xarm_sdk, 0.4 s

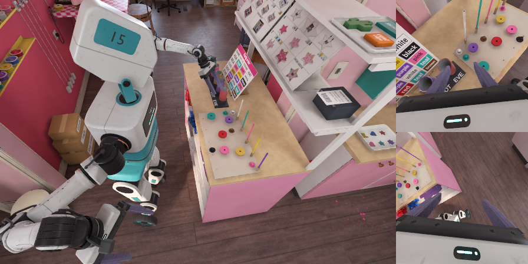R 210 -466 1191, 42 19 -89, -33 -88 -34, 128. L 448 438 1028, 52 -24 -82, -42 -91 0, 73. Base. Camera 378 -573 1878, -2 61 -80, 100 9 4
right.set_servo_cartesian([210.3, -465.9, 1191.4, -158.8, -18.0, -27.4])
right.set_gripper_position(850)
left.set_servo_cartesian([447.9, 438.1, 1028.5, -180.0, -35.0, -24.8])
left.set_gripper_position(487)
base.move(0.0, 0.0, 0.0)

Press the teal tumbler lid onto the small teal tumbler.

right.set_servo_cartesian([210.6, -465.9, 1191.3, -158.8, -18.0, -27.5])
left.set_servo_cartesian([436.6, 367.3, 969.7, -180.0, -34.9, -24.7])
base.move(-0.3, 0.0, 0.0)
